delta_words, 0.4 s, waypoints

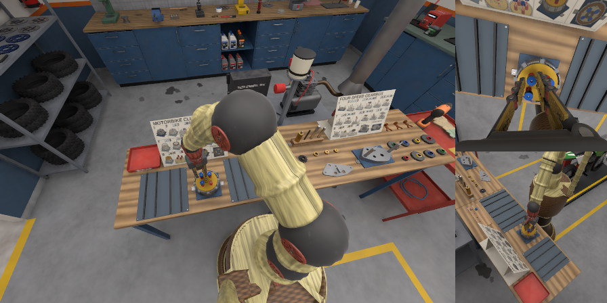R -143 805 397, 0 100 0, 92 0 40, 27. Base. Camera 925, 0 83 56, 100 0 0

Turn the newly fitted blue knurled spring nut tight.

R right 0 close 15
